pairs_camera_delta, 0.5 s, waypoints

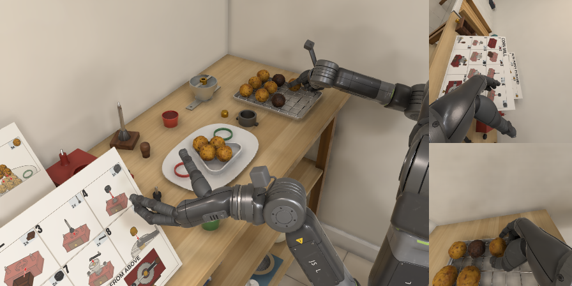R 286 -210 1480, -58 22 79, 72 -31 62, 31, tips 15 14 125, 15 77 125, 7 44 74, -10 40 66, -21 39 60. L -95 61 749, -70 -53 47, 69 -68 26, 96, tips 15 12 123, 21 -106 124, 4 -106 125, -13 -107 122, -28 -104 102. Base. Camera 772, -1 -80 -61

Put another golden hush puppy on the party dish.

R: position x=+0 y=+1 z=+1 grip=-19 thumb thumb_x=+0 thumb_y=+10 thumb_z=-2 index index_x=+1 index_y=-12 index_z=-1 middle middle_x=+0 middle_y=+0 middle_z=-3 ring ring_x=+0 ring_y=+0 ring_z=-3 little little_x=+0 little_y=+0 little_z=-3 | L: position x=+0 y=+0 z=+0 rotation rx=+0.1 ry=+0.0 rz=+0.0 | base forward=+0 left=+0 turn_left=+0.0
